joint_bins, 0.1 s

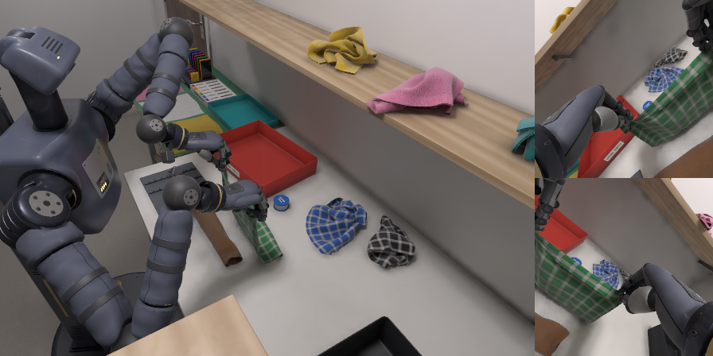R joints 45 37 -19 130 50 -89 20, 513 -152 999, 33 13 -93, 80 49 35, 0, tips 18 48 121, 18 58 126, 4 49 123, -13 48 121, -27 50 109. L joints 130 13 -108 131 70 -96 127, 436 40 1001, 34 13 -93, -91 -19 -36, 0, tips 13 -43 125, 24 -46 124, 6 -51 126, -10 -43 56, -22 -42 51. Torso joints 586. Base. Camera 488 -759 1588, 7 78 -62, 100 -8 1

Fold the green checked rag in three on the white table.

134 126 128 124 128 129 127 0 128 128 128 128 128 128 128 128 128 128 128 128 128 128 128 133 130 128 125 128 129 122 0 128 128 128 128 128 128 128 128 128 128 128 128 128 128 128 129 128 128 128
